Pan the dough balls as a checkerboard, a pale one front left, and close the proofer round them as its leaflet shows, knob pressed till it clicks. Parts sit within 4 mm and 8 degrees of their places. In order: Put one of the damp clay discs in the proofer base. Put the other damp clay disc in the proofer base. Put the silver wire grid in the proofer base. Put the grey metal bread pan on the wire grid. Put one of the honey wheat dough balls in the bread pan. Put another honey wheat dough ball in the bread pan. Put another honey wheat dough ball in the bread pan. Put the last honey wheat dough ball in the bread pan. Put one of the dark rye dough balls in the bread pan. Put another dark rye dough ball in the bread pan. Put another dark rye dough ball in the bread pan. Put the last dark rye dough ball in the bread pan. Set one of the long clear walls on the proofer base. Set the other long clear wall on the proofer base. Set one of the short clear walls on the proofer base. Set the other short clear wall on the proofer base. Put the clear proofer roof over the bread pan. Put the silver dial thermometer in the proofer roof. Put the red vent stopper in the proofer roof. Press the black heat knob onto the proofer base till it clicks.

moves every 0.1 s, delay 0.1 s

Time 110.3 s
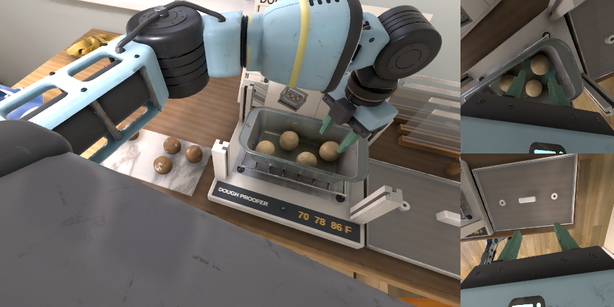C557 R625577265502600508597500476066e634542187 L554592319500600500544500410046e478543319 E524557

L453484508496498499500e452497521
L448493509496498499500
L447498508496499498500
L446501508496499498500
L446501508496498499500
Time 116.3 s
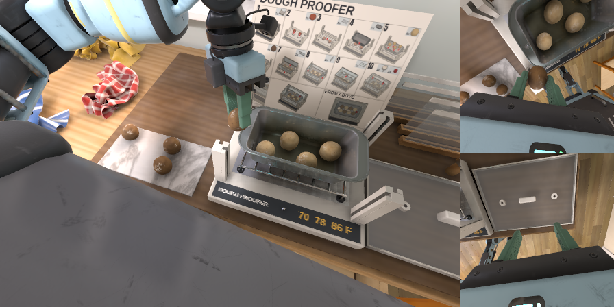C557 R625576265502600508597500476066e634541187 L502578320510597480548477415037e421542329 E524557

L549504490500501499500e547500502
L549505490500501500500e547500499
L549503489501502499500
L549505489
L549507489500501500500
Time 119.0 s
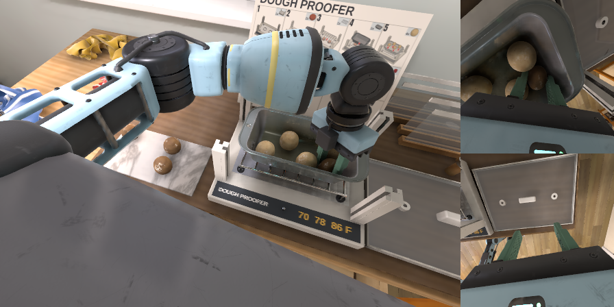C557 R625576265502600508597500476066e634541187 L554605308510597480543478412037e471553322 E524557

L500500500500500501508
hold
hold
L500498501
L499490502
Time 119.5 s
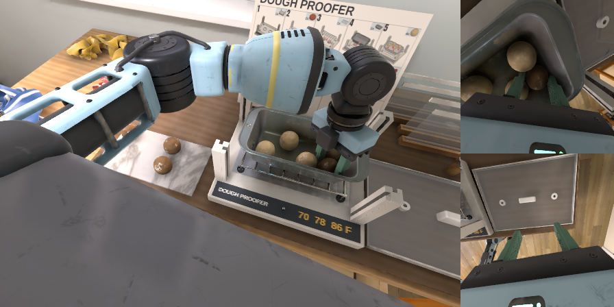C557 R625576265502600508597500476066e634541187 L554605308509598480543478412045e472553322 E524557

L497480504
L492468507501500500500e493480505
L485460510
L472462511503500502500
L459473510505499503500
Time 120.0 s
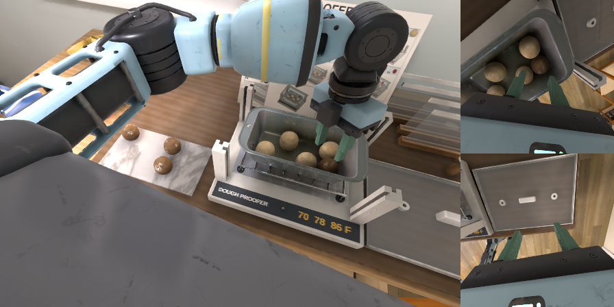C557 R625577265502600508597500476066e634541187 L549590312509598482543480412045e468546324 E524557

L451482509506498503500
L448490508506498504500e456488511
L447494508506499505500
L446494508506499505500
L445494507507498504500
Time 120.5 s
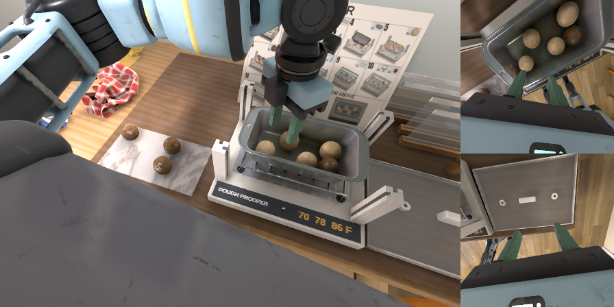C557 R625576265502600508597500476066e634541187 L524582316504600493546492412045e446538330 E524557

L446495507507498504500
L445496508506498505500e455491496
L446497508506499505500
L446500508507499504500
L446505509506498504500
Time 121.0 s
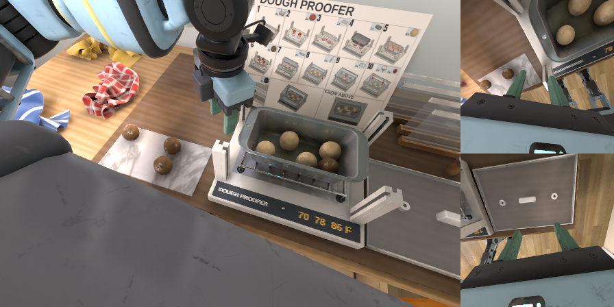C557 R625577265502600508597500476066e634541187 L491579321496600507549508413045e420535329 E524557

L448511510506498504500
L452519511505499504500
L459529511504499504500
L468537511504499503500
L478541511e479514488
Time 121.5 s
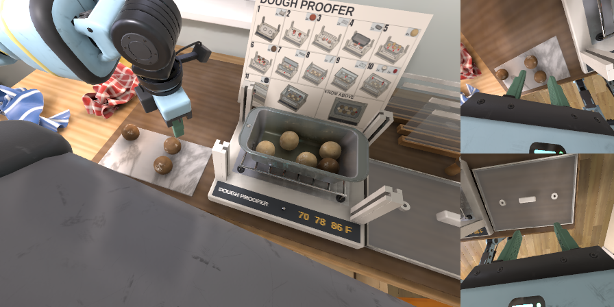C557 R625576265502600508597500476066e634541187 L465590327489598517551520416045e396540321 E524557

L487539509e488512492
L493530506e495509496
L496521504501500500500e499506498
L499510502e499505499
hold
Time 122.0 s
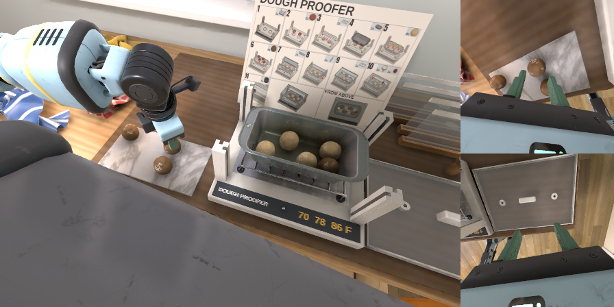C557 R625576265502600508597500476066e634541187 L460607331488598519551522417045e389546316 E524557

hold
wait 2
L499503501500500500511
L499508502
L499513503
L498517504
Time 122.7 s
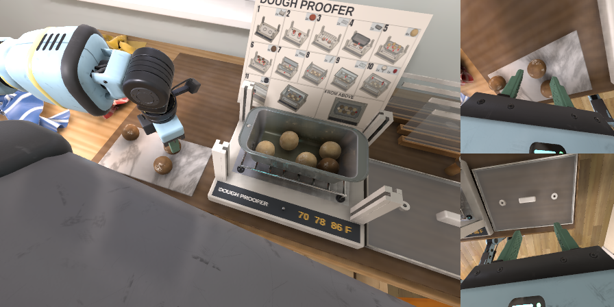C557 R625577265502600508597500476066e634541187 L460609331488597519551522417056e389547316 E524557

L498518504
L498515504
L499511502501501500500
L499508501
L499504501500500500500
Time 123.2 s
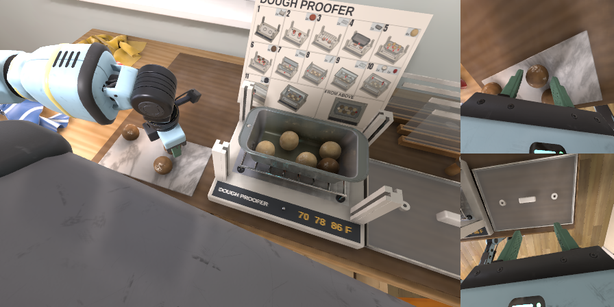C557 R625577265502600508597500476066e634541187 L459617333488597519550523417056e389550316 E524557

hold
hold
hold
L500500500500500500497
L500500500500500500496
hold
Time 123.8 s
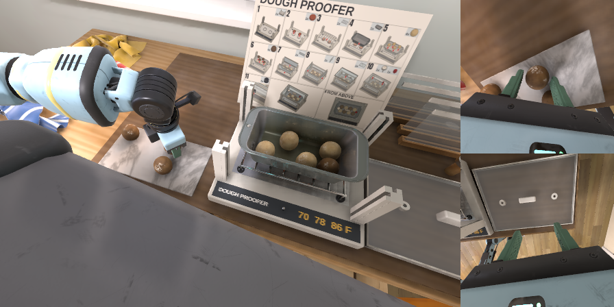C557 R625577265502600508597500476066e634541187 L458618333488597519550523417052e389551316 E524557

L500500500500500500497
hold
L500500500500500500497
hold
L500500500500500500497
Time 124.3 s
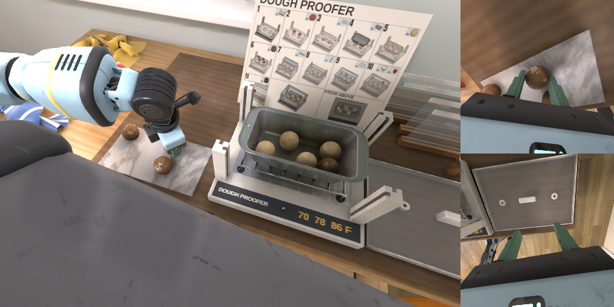C557 R625577265502600508597500476066e634541187 L458618333488597519550523417044e389551316 E524557

hold
hold
L501495500500500500497
L501485500
L504472500
L510461500e507483506
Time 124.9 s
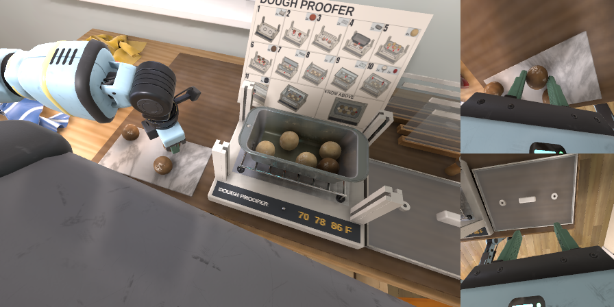C557 R625577265502600508597500476066e634541187 L459613333488597519550523417041e389550316 E524557

L520457500500501500497
L530459500500501500496
L538466500499501500508
L545472500500502500508
L549478500500502500500e550489519
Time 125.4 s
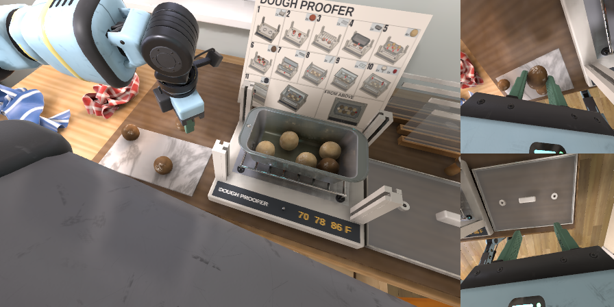C557 R625577265502600508597500476066e634541187 L474592333489598519549522416039e400542323 E524557

L550484499500502500500e551489515
L552486499500502500500e553491511
L553487500500502500500e553491507
L552491499500502500508
L553494499500502499500
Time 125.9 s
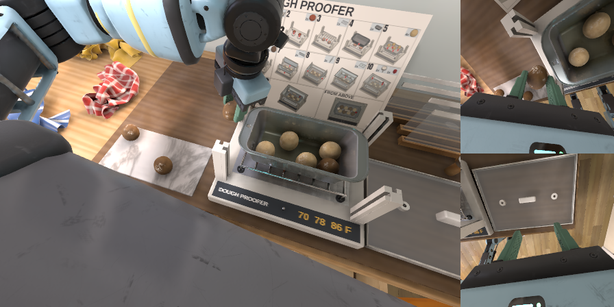C557 R625577265502600508597500476066e634541187 L500584333489598519546522414038e429536330 E524557

L548504500501502499500
L537519500
L524525500500501499500
L510522500
L502515500
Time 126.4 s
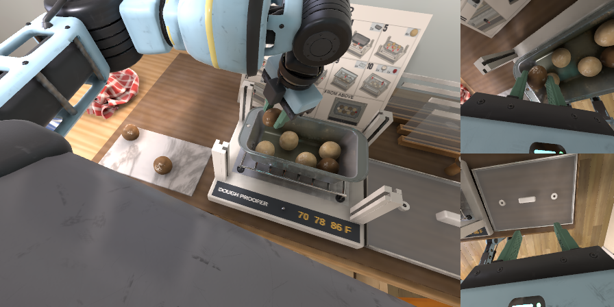C557 R625577265502600508597500476066e634541187 L523590332490598519544522413037e451539329 E524557

L500507500
hold
hold
hold
hold
L500504499
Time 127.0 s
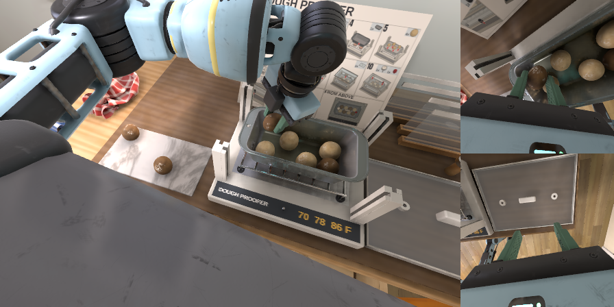C557 R625577265502600508597500476066e634541187 L523593332490598519543522413037e452541329 E524557

L500508499501501501500e501500500
L500514499
L500518499
L500519499
L500517500
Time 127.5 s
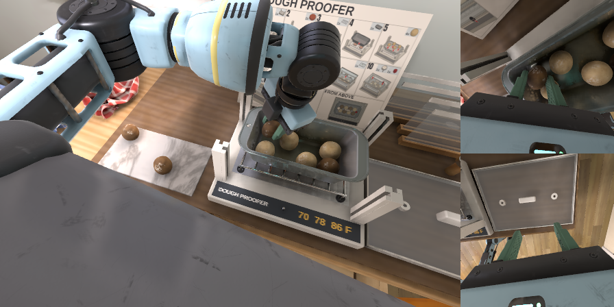C557 R625576265502600508597500476066e634541187 L523600332489597520542523412037e452543329 E524557

L500513500
L500508500
L500503500
L500501500
hold
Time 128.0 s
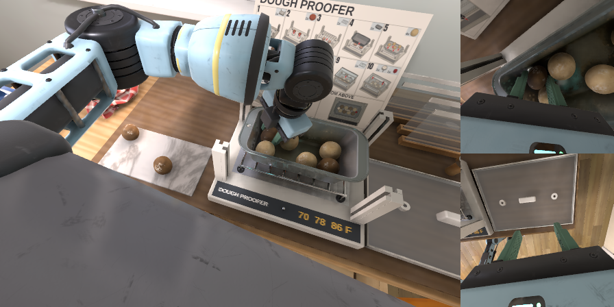C557 R625576265502600508597500476066e634541187 L523605332490597520542523412037e452547329 E524557

hold
L500500500500500500510
L500500500500500500508
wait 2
L500495499
L501487497
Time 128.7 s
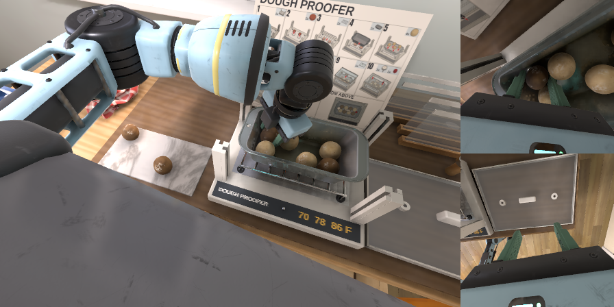C557 R625576265502600508597500476066e634541187 L523605332490597520542523412045e452547329 E524557

L500475495500499500500
L498463492500496500500e501479500
L491462491500491500500e495477501
L482472492500486500500e489475501
L476483494500483500500e482481502
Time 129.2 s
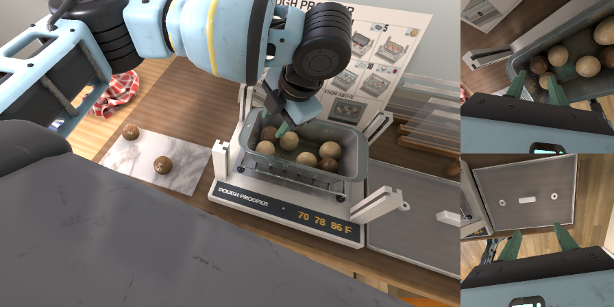C557 R625577265502600508597500476066e634541187 L522590328489597520549523416045e451539329 E524557

L474488496500482500500e482484501
L473495496499482501500e479487501
L474495497500482500500e479486500
L473498497500482501500e480492500
L473498497499482501500
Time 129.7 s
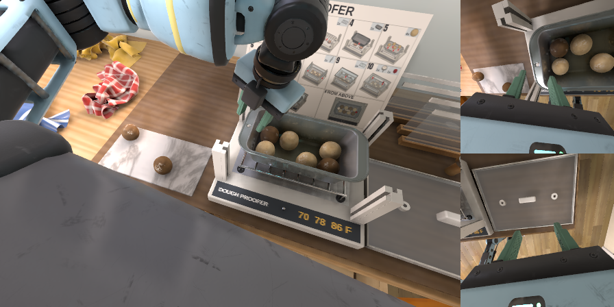C557 R625577265502600508597500476066e634541187 L508584326483597515574523437045e441530330 E524557

L473499497499482500500
L474499497500482500500
L474499497500482500500
L474500497499482500500
L474501498500483501500
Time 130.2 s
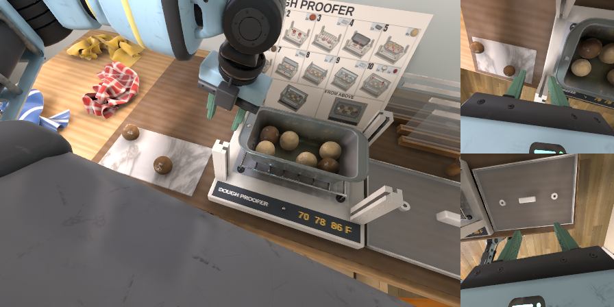C557 R625577265502600508597500476066e634541187 L493584324479597508591523466045e428529329 E524557

L473502497500482501500
L473503497500482500500
L473505497499483500500
L473507496499483500500
L472510496500482500500e472504491
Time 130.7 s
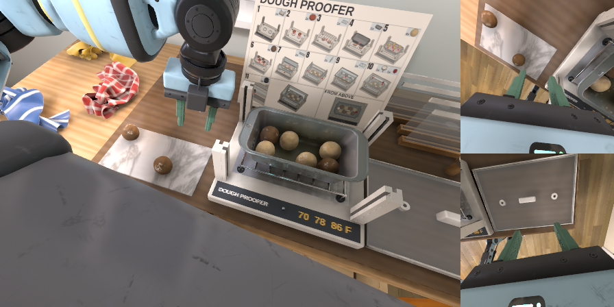C557 R625577265502600508597500476066e634541187 L478585323477597500597523498045e413531327 E524557

L470516495500482501500e469505489
L469523495500482500500
L472529495500485500500
L477536495499490501500
L485531496500494500500
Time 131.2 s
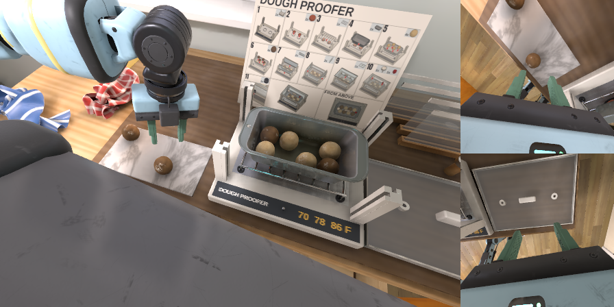C557 R625577265502600508597500476066e634542187 L462596320479597492593523530045e396537321 E524557

L492523497
L496514499
hold
L500501500
hold
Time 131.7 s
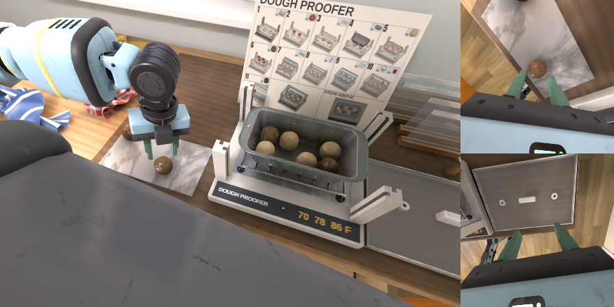C557 R625577265502600508597500476066e634541187 L457607319479597491591523535045e392542318 E524557

hold
hold
L499504499500500500511
L498508499
L497513499501500500500
L497517498
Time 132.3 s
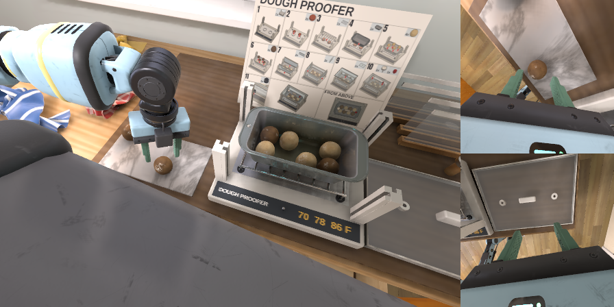C557 R625577265502600508597500476066e634541187 L457610319479597492591523535056e392543318 E524557

L497517498
L497515499
L497512499e500501500
L498507499
L499503500
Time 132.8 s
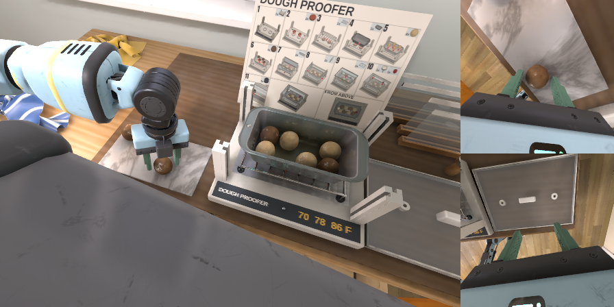C557 R625577265502600508597500476066e634541187 L455617318479597492591522535056e391545318 E524557

L500501500
hold
hold
L500500500500500500497
L500500500500500500496
hold
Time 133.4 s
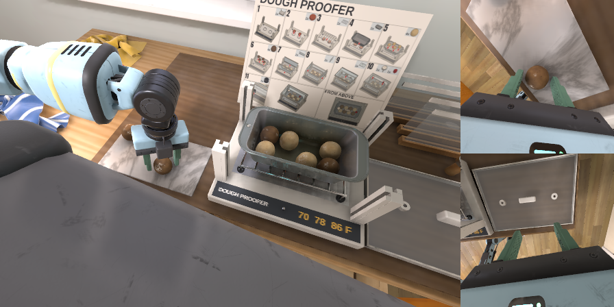C557 R625576265502600508597500476066e634541187 L455618318479597492591522535053e391545318 E524557

L500500500500500500497
hold
L500500500500500500497
hold
L500500500500500500497
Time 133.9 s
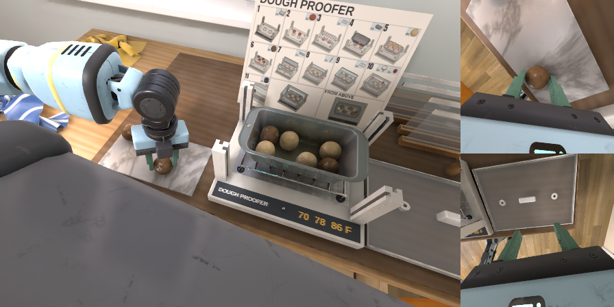C557 R625576265502600508597500476066e634541187 L455618318479597492591522535046e391545318 E524557

hold
L500500500500500500497
hold
hold
L500498500500500500497
L500490500
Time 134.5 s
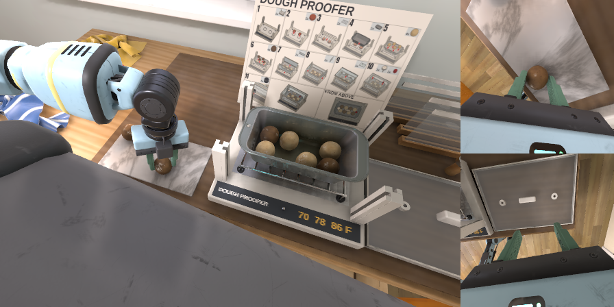C557 R625576265502600508597500476066e634541187 L455618318479597492591522535041e391545318 E524557

L500479500
L501464500
L503453500500500500497
L509448500500500500496
L516450500500499501508e515477508
